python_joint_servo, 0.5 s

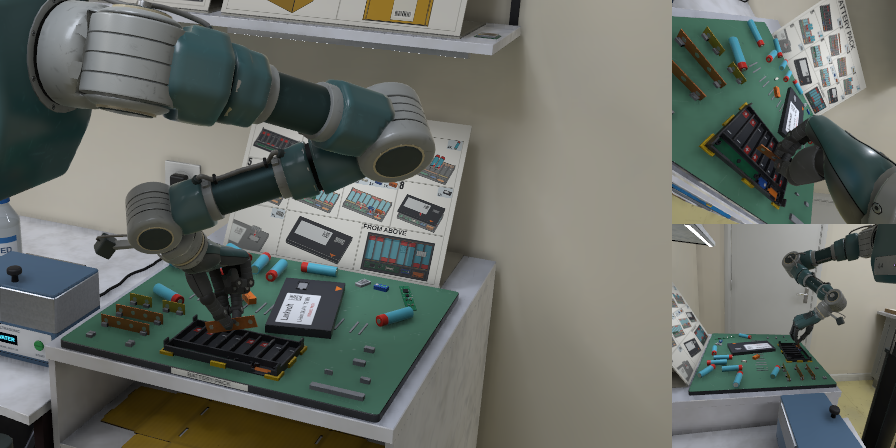R joints 70 38 -131 136 6 -102 105, 327 -141 71, 7 -36 -93, 100 8 5, 0, tips 15 40 124, 23 51 125, 7 50 125, -10 42 56, -22 42 51. Torso joints 835. Base. Camera -780 -726 677, 88 34 -34, 37 -93 4
arm.servo_j([1.230, 0.671, -2.291, 2.376, 0.112, -1.778, 1.831])
arm.gripper.move(0.000)
arm.move_thumb(0.015, 0.040, 0.124)
arm.move_index(0.023, 0.051, 0.125)
arm.move_middle(0.007, 0.050, 0.125)
arm.move_ring(-0.010, 0.042, 0.056)
arm.move_little(-0.022, 0.042, 0.051)
torso.move(0.835)
base.move(0.000, 0.000, 0.000)

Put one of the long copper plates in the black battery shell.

arm.servo_j([1.189, 0.701, -2.274, 2.363, 0.054, -1.734, 1.769])
arm.move_thumb(0.016, 0.053, 0.118)
arm.move_index(0.021, 0.045, 0.122)
arm.move_middle(0.005, 0.043, 0.121)
arm.move_little(-0.021, 0.042, 0.051)
